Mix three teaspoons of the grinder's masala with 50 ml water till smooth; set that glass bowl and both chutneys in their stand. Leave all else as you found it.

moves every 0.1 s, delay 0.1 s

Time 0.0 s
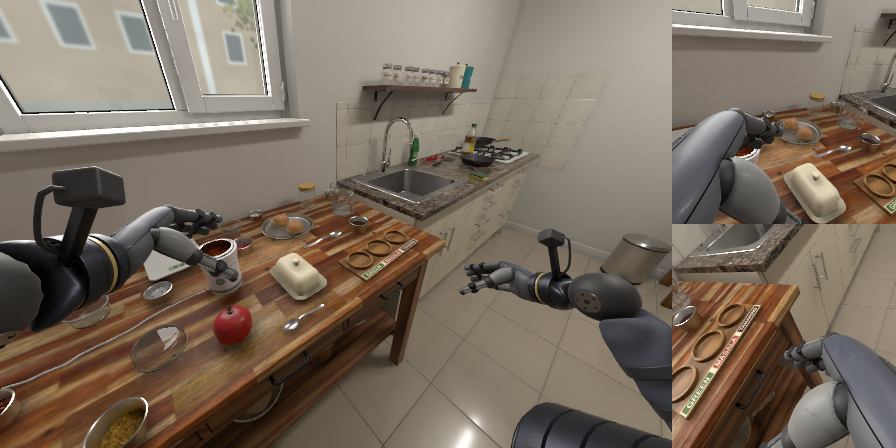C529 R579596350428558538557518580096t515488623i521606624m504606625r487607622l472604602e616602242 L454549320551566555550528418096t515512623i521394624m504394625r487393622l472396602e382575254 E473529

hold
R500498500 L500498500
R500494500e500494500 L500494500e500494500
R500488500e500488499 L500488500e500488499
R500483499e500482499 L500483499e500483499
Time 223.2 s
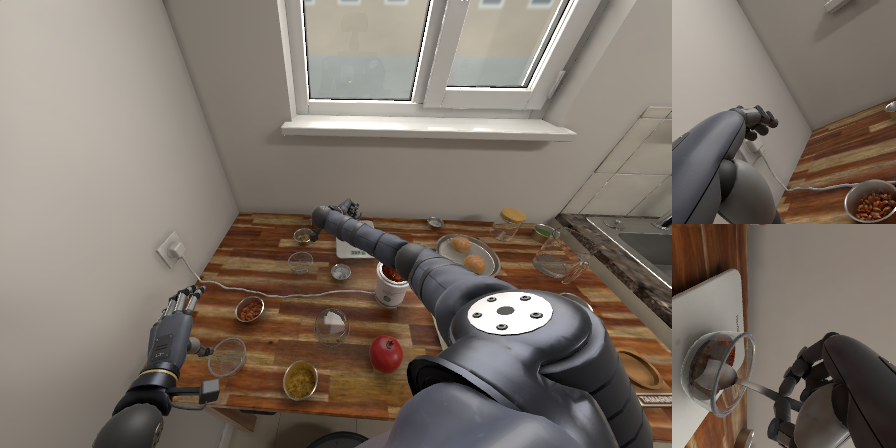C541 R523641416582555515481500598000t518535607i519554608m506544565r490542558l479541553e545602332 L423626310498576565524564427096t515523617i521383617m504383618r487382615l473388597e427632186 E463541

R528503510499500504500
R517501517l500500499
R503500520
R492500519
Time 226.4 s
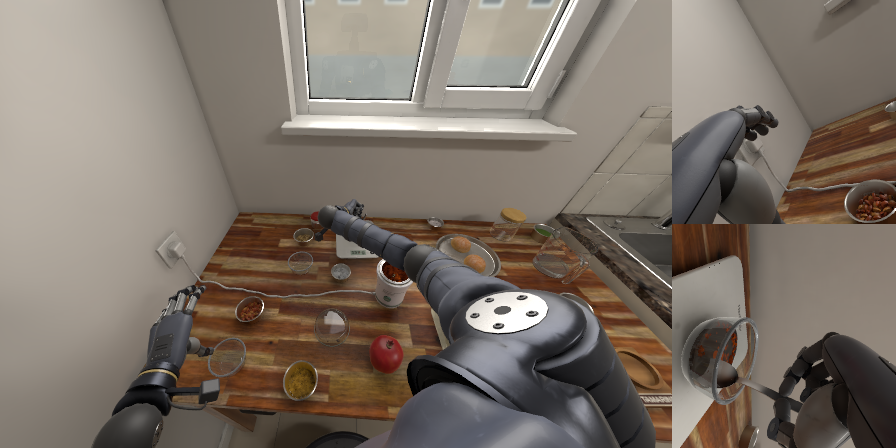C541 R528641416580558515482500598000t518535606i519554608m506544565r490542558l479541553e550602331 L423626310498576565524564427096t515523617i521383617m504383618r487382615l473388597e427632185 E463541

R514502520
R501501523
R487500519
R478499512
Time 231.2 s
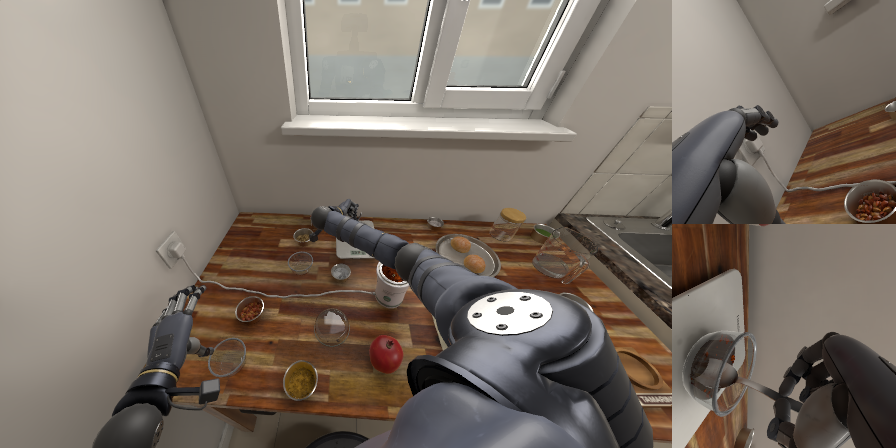C541 R523641416582555516481500598000t518535606i519554608m507544566r490542558l478541553e545602332 L423626310498576565524564427096t515523617i521383617m504383618r487382615l473388597e427632186 E463541

R529502511499501503500
R517501518
R503500522l500500499
R490499521
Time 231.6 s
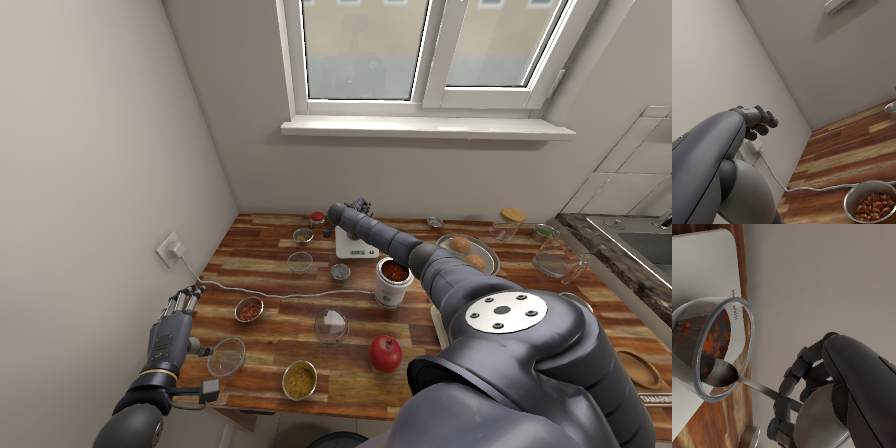C541 R533642421580558514482501598000t518535606i519554608m507544565r490542558l479541553e553601331 L423626310498576565524564427096t515523617i521383617m504383618r487382615l473388597e427632185 E463541

R479499513
R472498502501499499500
R471496490501499496500m500500501l500500501
R475495482502500494500
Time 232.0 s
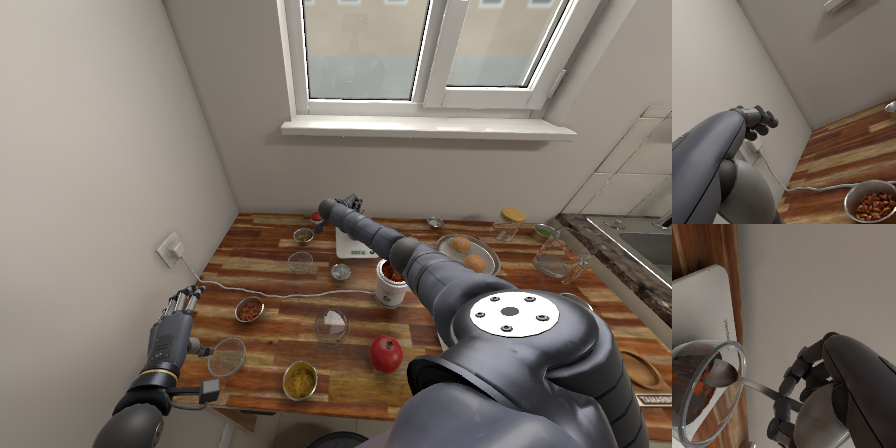C541 R524641425581557515482500598000t518535606i519554608m507544565r490542558l479541552e542599334 L423626310498576565524564427096t515523617i521383617m504383618r487382615l473388597e427632185 E463541

R485496486m500501500
R495499495
R500500500m500500499l500500499
hold
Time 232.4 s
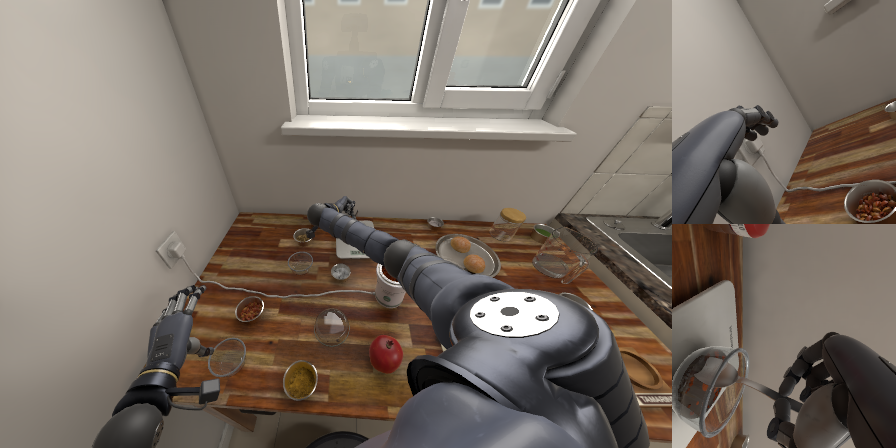C541 R519640421583553515482500598000t518535606i519554608m507545565r490542558l478541553e538601333 L423626310498576565524564427096t515523617i521383617m504383618r487382615l473388597e427632186 E463541

hold
R510501509499500502500
R521502518498500505500
R530503514499500505500e520494504
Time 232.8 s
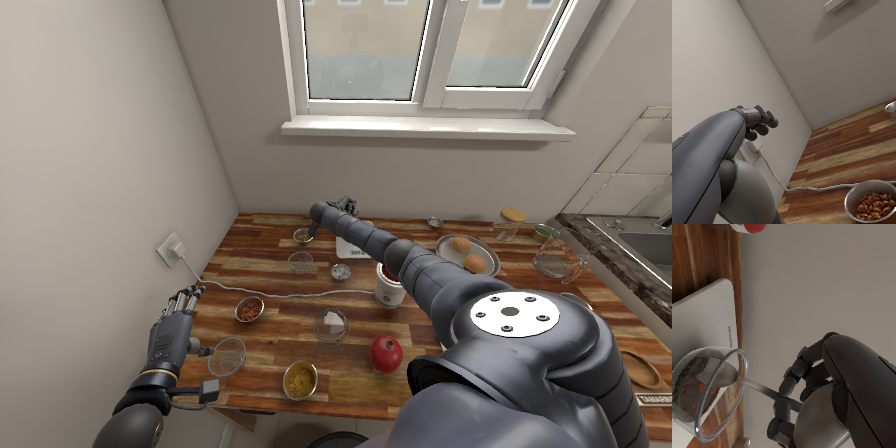C541 R520640422583554515482500598000t518535606i519554608m507544565r490542558l478541552e539600333 L423626310498576565524564427096t515523617i521383617m504383618r487382615l473388597e427632186 E463541

R531504504500500503500
R525503492
R516501482
R502499477
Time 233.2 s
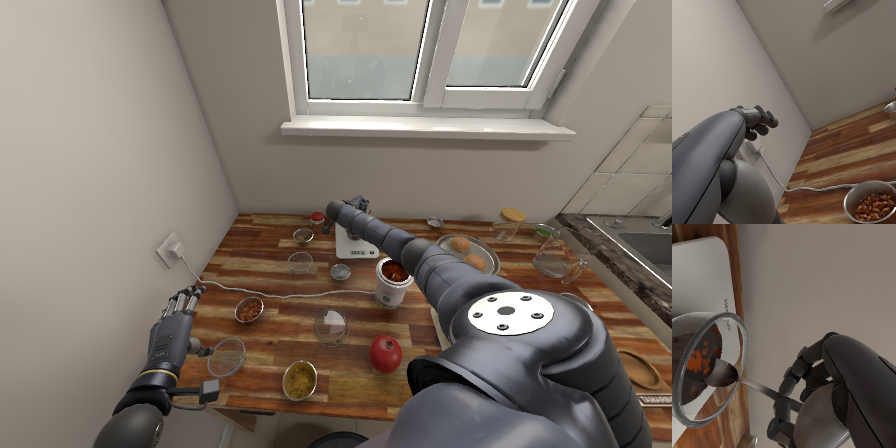C541 R532642425580558514482500598000t518535606i519554608m507544565r490542558l478541552e548600333 L423626310498576565524564427096t515523617i521383617m504383618r487382615l473388597e427632185 E463541

R489499477
R475498484500500498500
R467497494500500496500l501500501
R469496506501500495500l501500500
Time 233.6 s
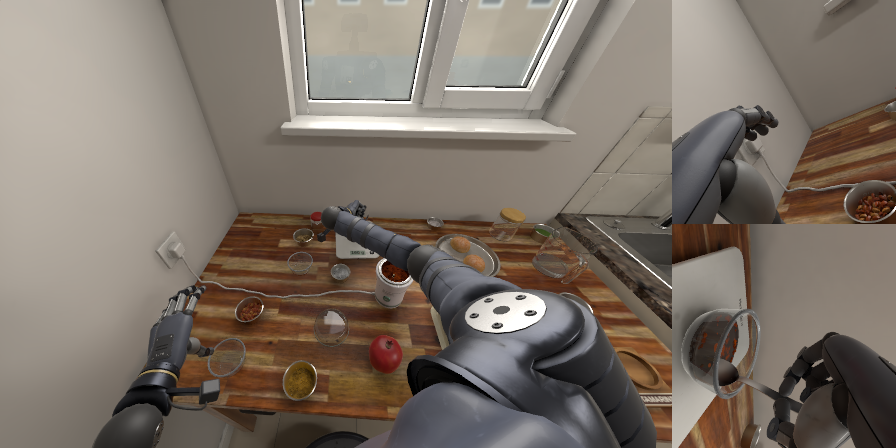C541 R528642416580558515482500598000t518535606i519554608m507544565r490542558l478541552e552603331 L423626310498576565524564427096t515523617i521383617m504383618r487382615l473388597e427632186 E463541

R478497516
R496500522500500500500
R514502524499500503500
R527504517499500505500m500500501
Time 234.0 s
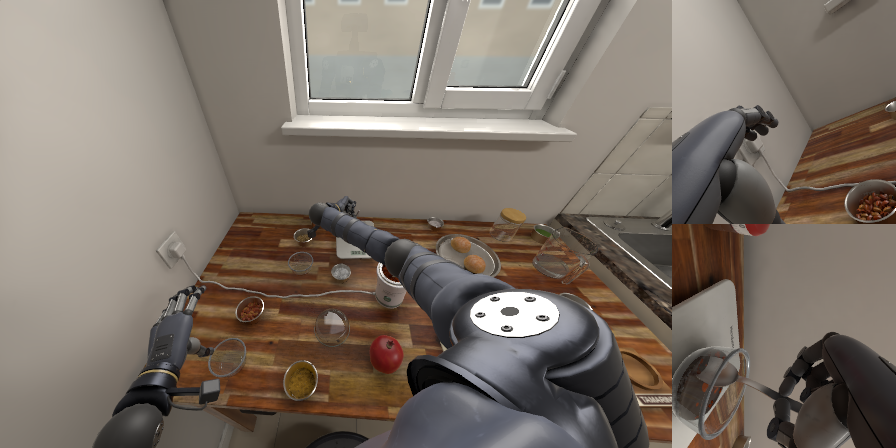C541 R520641422583554515482500598000t518535606i519554608m507544565r490542558l479541552e539600333 L423626310498576565524564427096t515523617i521383617m504383618r487382615l473388597e428632185 E463541

R532503508500500504500r499500501l500500501
R528502495500500502500
R520500484
R506499477
